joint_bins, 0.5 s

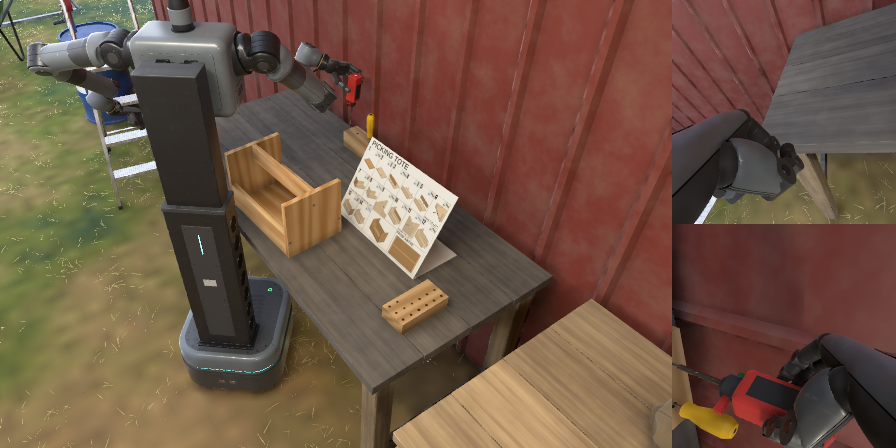R joints 25 35 -31 79 -16 -108 33, 531 -451 1048, -55 -63 -54, 78 -62 -7, 35, tips 18 21 123, 26 72 125, 6 72 125, -15 73 121. L joints 5 83 -47 95 125 -18 -42, 414 419 875, -9 -23 -97, -94 34 1, 0, tips 37 -63 103, 25 -43 64, 6 -41 65, -13 -38 59. Torso joints 836. Base. Camera -1440 -613 2048, 75 9 -66, 11 -99 -1

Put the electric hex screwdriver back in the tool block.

134 127 121 110 123 126 130 53 128 127 129 128 128 128 128 128 128 128 128 128 128 128 128 128 128 128 128 2 128 128 128 128 128 128 128 128 128 128 128 128 128 128 128 128
